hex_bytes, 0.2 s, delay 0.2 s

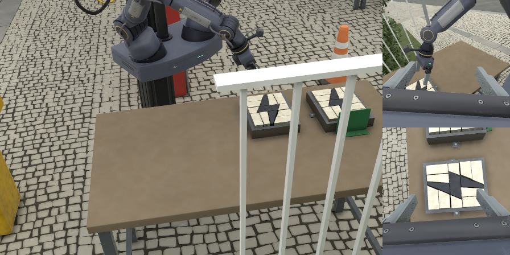R 189 848 1413, 48 88 6, 12 0 -99, 110. L 128 619 1676, -38 28 -88, -87 22 44, 110. Base. Camera 1052, -4 61 79, 100 7 0

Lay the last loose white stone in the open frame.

80080080080080080000F800800800800800800000800800800
